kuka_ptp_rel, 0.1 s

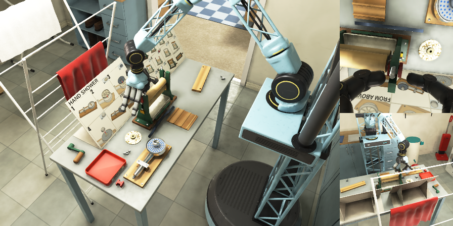R joints 4 40 30 103 -33 47 -49, 696 186 202, 1 -8 -100, -4 100 -8, 35, tips 0 -31 158, 30 122 160, 0 28 159, -30 122 159. Torso joints 584. Camera 64 1009 1160, 34 -60 -73, -87 -49 0

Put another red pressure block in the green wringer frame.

PTP_REL {A1 0.85, A2 -1.30, A3 1.48, A4 -0.34, A5 0.30, A6 1.87, A7 -3.67}
GRIP(33.0)
